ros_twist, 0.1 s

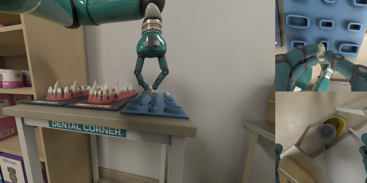R 433 -72 196, 0 0 -100, 0 100 0, 126, tips 0 -75 146, 12 74 147, -12 74 147. L 394 248 66, 0 0 -100, 59 -81 0, 10, tips 0 14 146, 12 -13 147, -12 -13 147. Base. Head 46 8. Camera 159 66 88, 69 71 -14, 72 -70 0

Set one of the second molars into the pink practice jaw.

right_twist: {linear: {x: 0.000, y: 0.000, z: 0.000}, angular: {x: 0.00, y: 0.00, z: 0.00}}
right_gripper: {position: 0.126}
right_thumb: {thumb_x: 0.000, thumb_y: 0.000, thumb_z: 0.000}
right_index: {index_x: 0.000, index_y: 0.000, index_z: 0.000}
right_middle: {middle_x: 0.000, middle_y: 0.000, middle_z: 0.000}
left_twist: {linear: {x: 0.061, y: 0.232, z: 0.075}, angular: {x: 0.00, y: -0.02, z: 0.63}}
left_gripper: {position: 0.000}
left_thumb: {thumb_x: 0.000, thumb_y: 0.000, thumb_z: 0.000}
left_index: {index_x: 0.000, index_y: 0.000, index_z: 0.000}
left_middle: {middle_x: 0.000, middle_y: 0.000, middle_z: 0.000}
cmd_vel: {linear: {x: 0.000, y: 0.000}, angular: {z: 0.00}}
head: {pan: 0.00, tilt: 0.00}
